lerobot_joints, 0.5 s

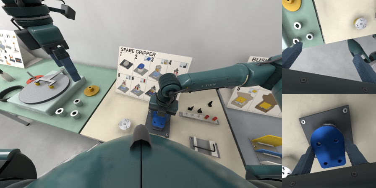R joints 91 34 -103 124 -97 80 -73, 335 -90 931, 1 0 -100, -28 -96 0, 63. L joints 123 56 -93 113 -64 106 19, 370 240 1174, 0 2 -100, -65 -76 -1, 110. Torso joints 421. Base. Head 0 48. Camera 108 1 1347, 67 0 -74, 0 -100 0
{"right_j1.pos": 91.1, "right_j2.pos": 33.6, "right_j3.pos": -102.9, "right_j4.pos": 124.2, "right_j5.pos": -96.5, "right_j6.pos": 79.5, "right_j7.pos": -72.9, "right_grip.pos": 57, "left_j1.pos": 122.7, "left_j2.pos": 56.0, "left_j3.pos": -93.1, "left_j4.pos": 112.7, "left_j5.pos": -63.7, "left_j6.pos": 105.7, "left_j7.pos": 19.0, "left_grip.pos": 100, "t1.pos": 420.6, "forward.pos": 0.0, "left.pos": 0.0, "turn_left.pos": 0.0, "pan.pos": 0.1, "tilt.pos": 48.0}

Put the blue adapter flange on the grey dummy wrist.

{"right_j1.pos": 90.4, "right_j2.pos": 33.4, "right_j3.pos": -103.2, "right_j4.pos": 124.0, "right_j5.pos": -97.5, "right_j6.pos": 78.7, "right_j7.pos": -73.3, "right_grip.pos": 45, "left_j1.pos": 122.7, "left_j2.pos": 56.1, "left_j3.pos": -93.1, "left_j4.pos": 112.8, "left_j5.pos": -63.7, "left_j6.pos": 105.7, "left_j7.pos": 19.0, "left_grip.pos": 100, "t1.pos": 420.7, "forward.pos": -0.1, "left.pos": -0.2, "turn_left.pos": 0.0, "pan.pos": 0.2, "tilt.pos": 48.0}
